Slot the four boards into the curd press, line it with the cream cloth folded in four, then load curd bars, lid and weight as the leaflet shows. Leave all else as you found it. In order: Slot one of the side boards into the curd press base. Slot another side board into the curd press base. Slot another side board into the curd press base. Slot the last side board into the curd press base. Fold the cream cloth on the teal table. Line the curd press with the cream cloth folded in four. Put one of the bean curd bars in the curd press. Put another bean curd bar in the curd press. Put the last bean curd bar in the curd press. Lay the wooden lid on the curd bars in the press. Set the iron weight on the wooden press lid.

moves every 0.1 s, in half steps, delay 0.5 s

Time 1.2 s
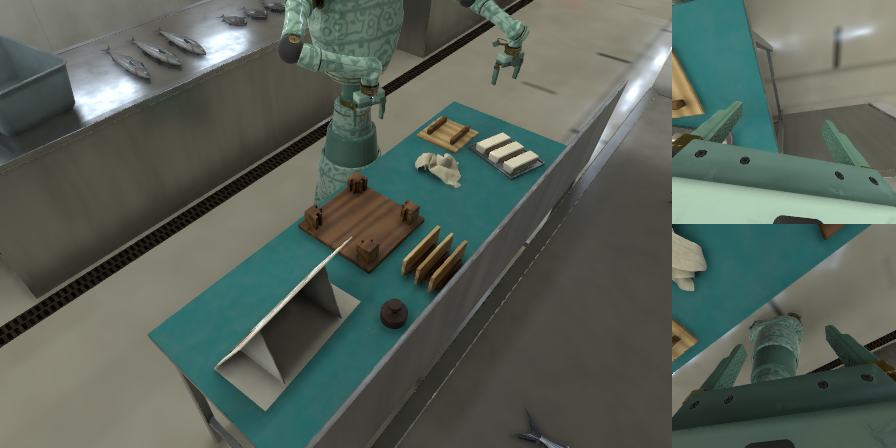C545 R531752635500600500411500454110e463675625 L688758726500600501589500546110e646686782

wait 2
L502500494498502499500
L504502483496504495500
L508502471492506490500e502502494
L509502458490510486500e501504491
L513500446485514483500e502506487
L515498432482518480500e501506484
L515492418480520476500e501510481
L512486404476526471500e503510478
L509476387472532466500e504508476
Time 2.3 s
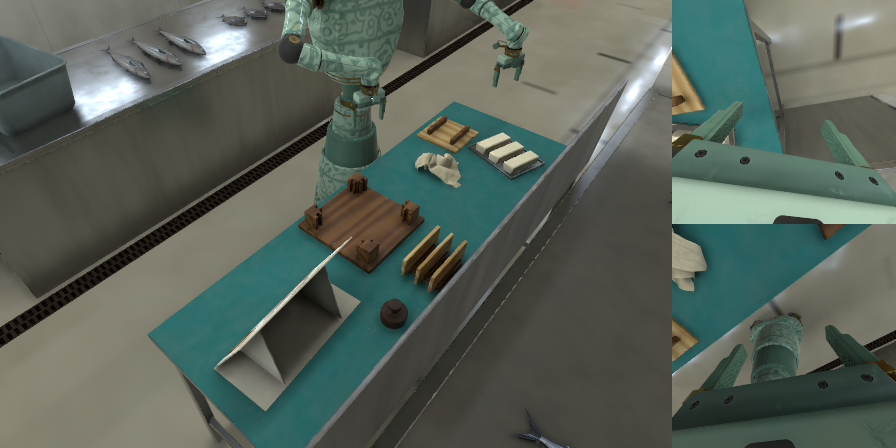C545 R531752635499600500411500454110e463675625 L689759723504600498590497543110e645687781

L503464371467536463500e503508471
L492450359463542458500e503508468
L479432350462550452500e505504465
L465416345461558447500e504504462
L455402353464566439500e506498463
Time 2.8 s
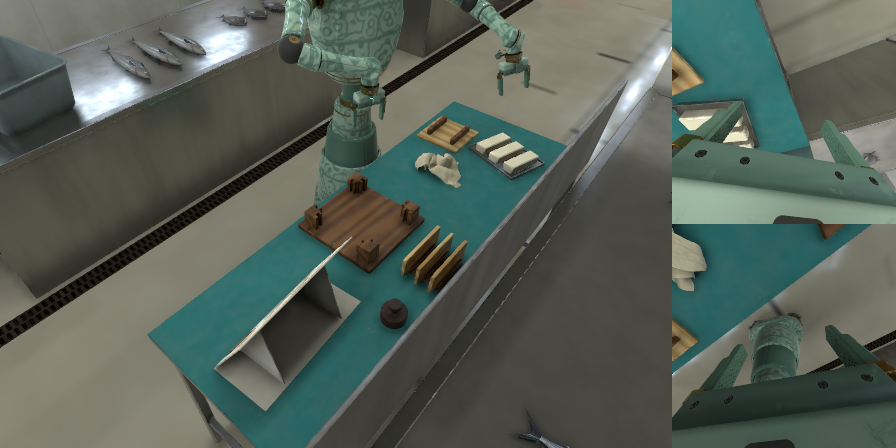C545 R531753635499600500411500454110e463675625 L693757703522595479595485528110e646689776

L446394366466570429500e508492464
L444386384470572416500e510486468
R499498502 L439376398468570408500e509482465
L431368407464566410500
L414370417464564418500
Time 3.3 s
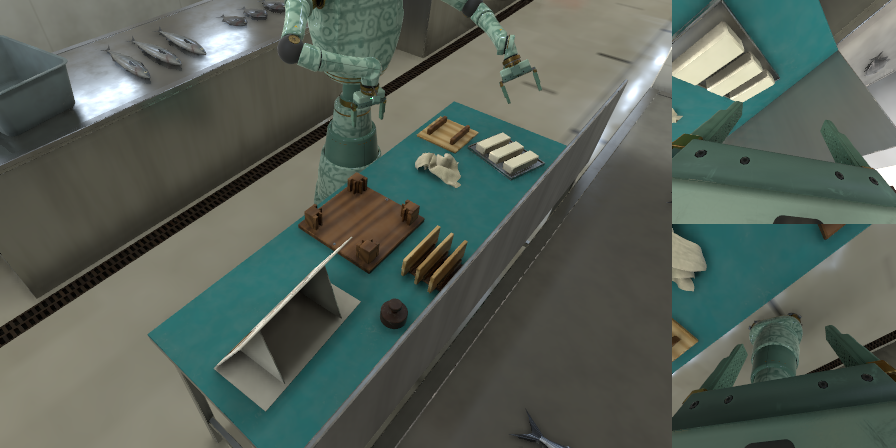C545 R531752635499600500411500454110e463675625 L689740660537565434584446494110e647691766

L399382431468564423500
L390400449471566425500e509464451
L382424468479568428500e507462454
L383454488489570427500e506458456
L395478506496568427500
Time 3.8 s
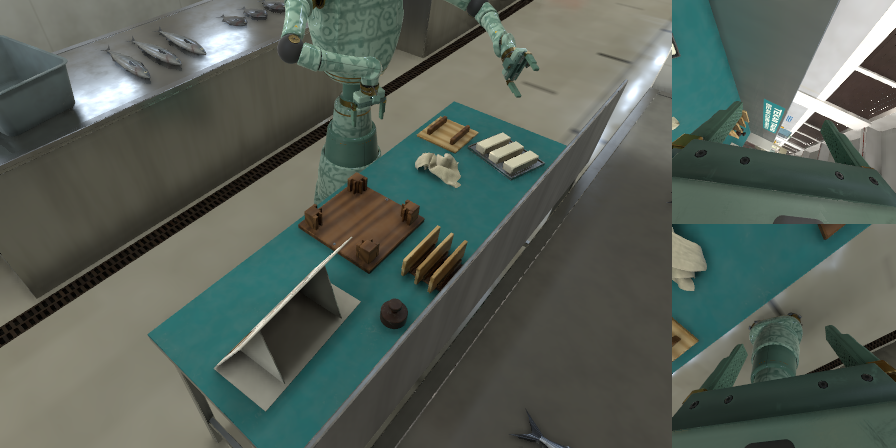C545 R531752635499600500411500454110e463675625 L672707631515517403509402484110e650687756

L413502521504566427500
L440520532511562430500
L469532542520554431500
L497534551526546433500e499442473
L522530556532540435500e496446478
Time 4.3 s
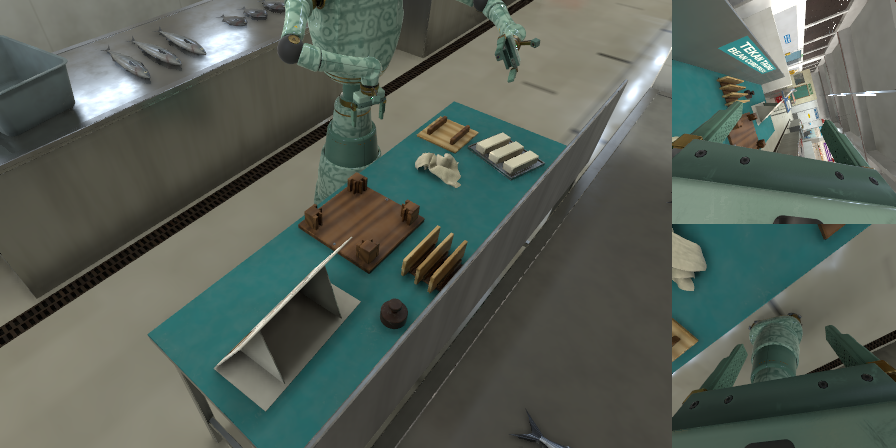C545 R531752635499600500411500454110e463675625 L642687621459507409444419519110e652677743

L543524558536532440500
L560514558537524445500
L571500558538516448500
L576488559535508452500e493452488
L573478557534502458500e492458490
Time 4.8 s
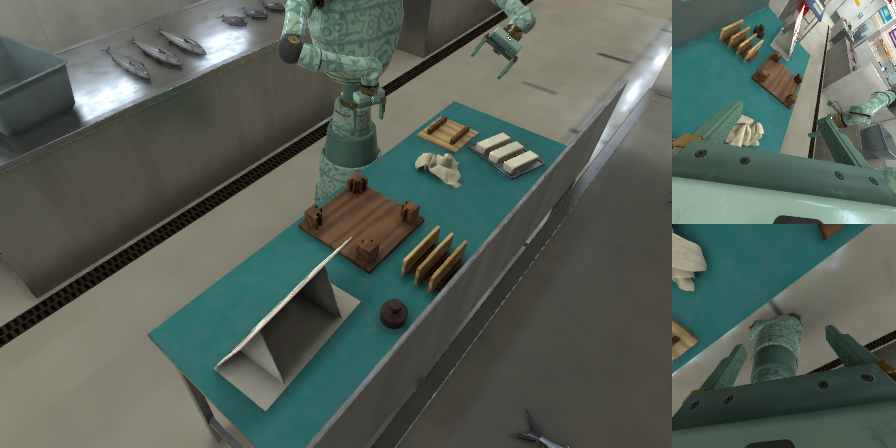C545 R531752635499600500411500454110e463675625 L631693629438549438422455543110e652662735

L570472553530498463500e492460494
L565466550528496466500e491460496
L554464544525494471500e491464496
L546466539520492475500e493470495
L538470533515492481500
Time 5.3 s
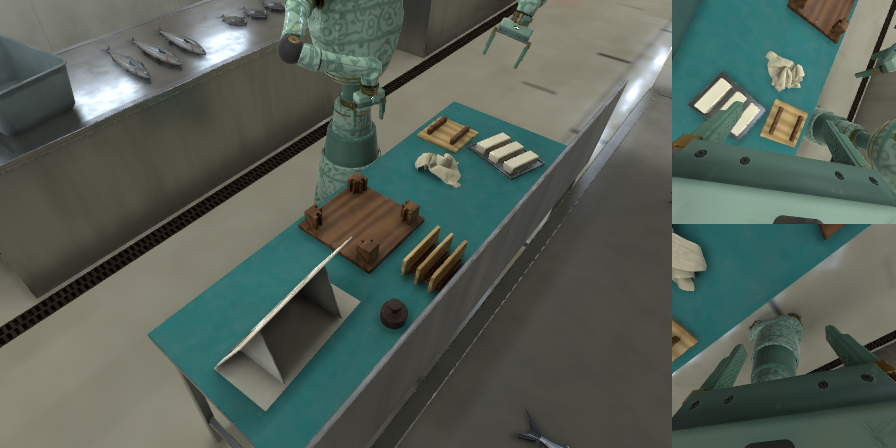C545 R531752635499600500411500454110e463675625 L649695646467591475414483548110e651648731

L529474525512494486500
L518484517508496491500
L509490508505496493500
L502496504502498497500
hold
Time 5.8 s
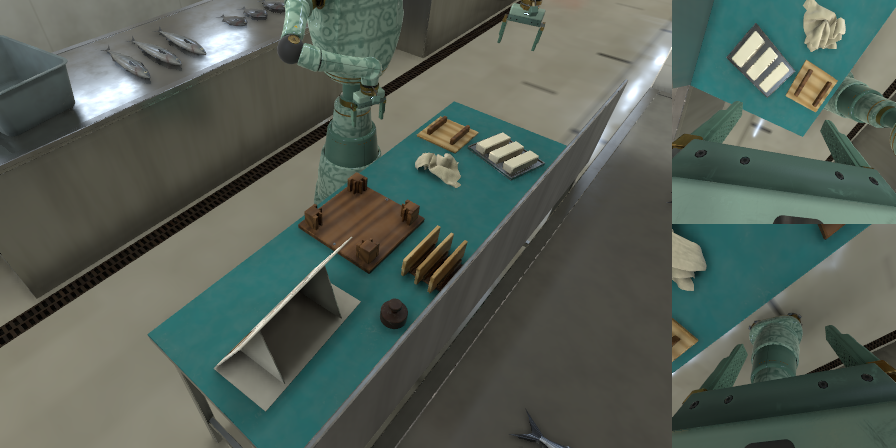C545 R531752635499600500411500454110e463675625 L664686658494600495409497541110e649638730

hold
L500498500
hold
B502498499
B504496498
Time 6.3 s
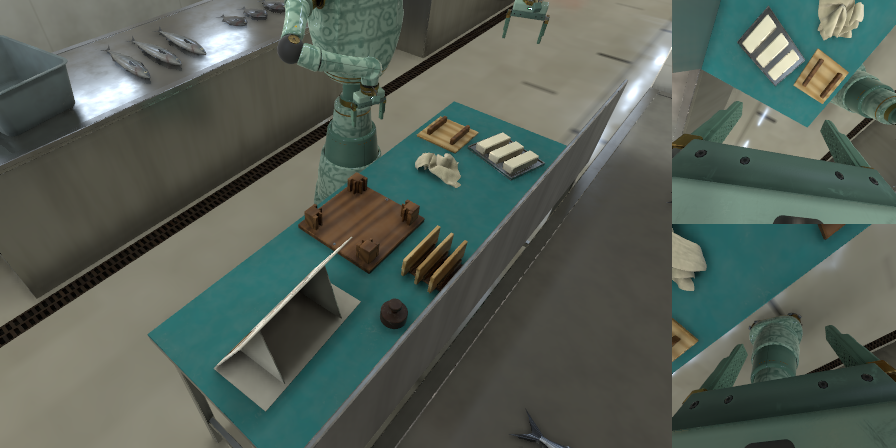C545 R531752635499600500411500454110e463675625 L668683661500600500408500538110e648635730

B505495498
B507493497
B509491496
B511490495
B512488494
B514487493
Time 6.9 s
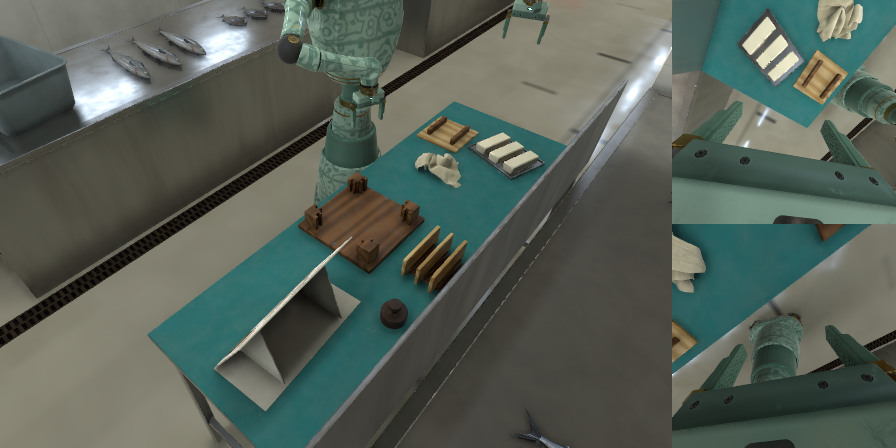C545 R530752633499600500411500454110e462675624 L667683659500600500408500539110e647635729

B515485493
B517484492
B518482492
B519481491
B521479490
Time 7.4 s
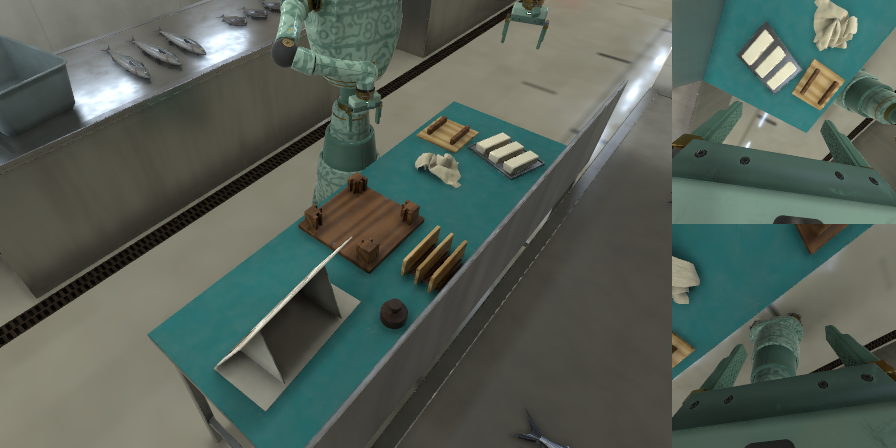C545 R526752626499600500410500456110e458675618 L664683649500600500408500540110e645635720

B522478489
B523477489
B524477489
B525476489
B525475488
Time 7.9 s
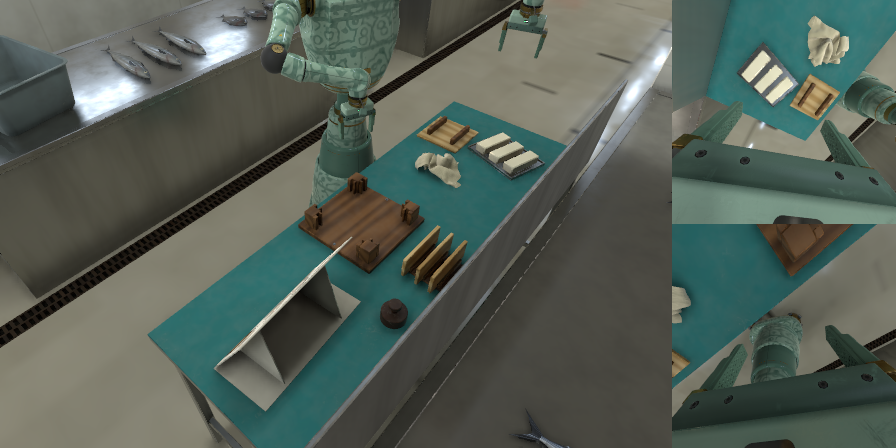C545 R518752613499600500409500459110e451675608 L657683631500600500410500543110e641635704

B526473487
B527473487
B528473487
B528472487
B528472487
